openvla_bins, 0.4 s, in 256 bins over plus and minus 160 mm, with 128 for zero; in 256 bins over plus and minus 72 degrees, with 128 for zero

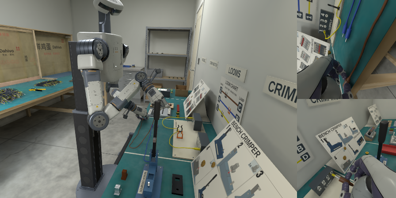R 110 45 842, 67 69 28, 9 31 -95, 1, tips 18 35 106, 19 55 108, 7 45 62, -11 44 56, -22 42 51. L -40 160 1233, 12 60 79, -98 -6 19, 1, tips 17 -35 106, 19 -57 108, 7 -44 64, -10 -42 57, -22 -41 52. Base. Camera 1333, 4 -95 -31

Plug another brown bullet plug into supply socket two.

138 121 121 128 131 127 1 128 128 128 128 128 128 128 128 128 128 128 128 128 128 128 136 105 119 128 136 131 0 127 134 132 127 123 132 128 127 127 128 128 128 128 127 127 128 128 128
